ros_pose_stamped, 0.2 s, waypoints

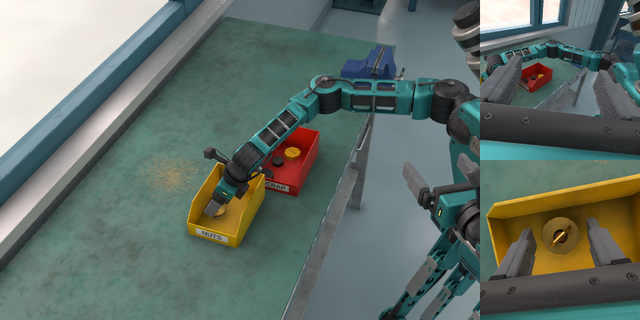R 630 -362 49, 32 -33 -89, -71 -71 0, 67. L 368 105 462, -17 -98 -7, -98 18 -3, 94. Camera 955 684 1161, -27 -70 -66, -92 38 -3
right_pose: {position: {x: 0.6299, y: -0.3623, z: 0.0488}, orientation: {x: 0.898, y: -0.372, z: 0.217, w: 0.091}}
right_gripper: {position: 0.0666}
left_pose: {position: {x: 0.3682, y: 0.1053, z: 0.4620}, orientation: {x: 0.461, y: -0.567, z: 0.446, w: 0.516}}
left_gripper: {position: 0.0940}

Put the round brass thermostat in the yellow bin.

right_pose: {position: {x: 0.6284, y: -0.3609, z: 0.0928}, orientation: {x: 0.898, y: -0.372, z: 0.217, w: 0.092}}
left_pose: {position: {x: 0.3680, y: 0.1054, z: 0.4621}, orientation: {x: 0.461, y: -0.567, z: 0.446, w: 0.516}}
